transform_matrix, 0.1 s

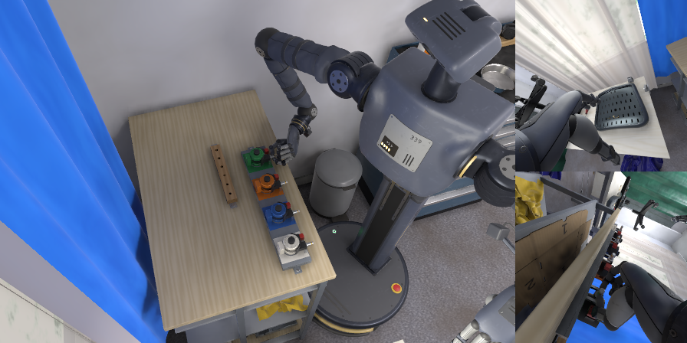R 200 -390 44, 88 -36 -30, 38 93 0, 4, tips 18 32 106, 19 58 108, 7 44 66, -10 41 59, -22 40 54. L 379 360 407, 0 0 -100, -100 0 0, 96, tips 15 12 123, 21 -106 124, 4 -106 125, -13 -107 122, -28 -104 102. Base. Camera 809 235 1199, -38 -43 -82, -75 66 0
right matrix: -0.278 0.377 0.884 0.200 0.111 0.926 -0.360 -0.390 -0.954 -0.002 -0.300 0.044; gripper: 0.004; thumb: 0.018 0.032 0.106; index: 0.019 0.058 0.108; middle: 0.007 0.044 0.066; ring: -0.010 0.041 0.059; little: -0.022 0.040 0.054
left matrix: 0.001 -1.000 -0.001 0.379 -1.000 -0.001 0.000 0.360 0.000 0.001 -1.000 0.407; gripper: 0.096; thumb: 0.015 0.012 0.123; index: 0.021 -0.106 0.124; middle: 0.004 -0.106 0.125; ring: -0.013 -0.107 0.122; little: -0.028 -0.104 0.102
base: 0.000 0.000 0.000

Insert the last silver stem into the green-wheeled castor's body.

right matrix: -0.279 0.376 0.884 0.200 0.111 0.927 -0.359 -0.390 -0.954 -0.002 -0.300 0.044; gripper: 0.011; thumb: 0.018 0.029 0.106; index: 0.018 0.065 0.108; middle: 0.007 0.044 0.069; ring: -0.010 0.041 0.061; little: -0.021 0.040 0.056
left matrix: 0.001 -1.000 -0.001 0.380 -1.000 -0.001 -0.001 0.360 0.001 0.001 -1.000 0.407
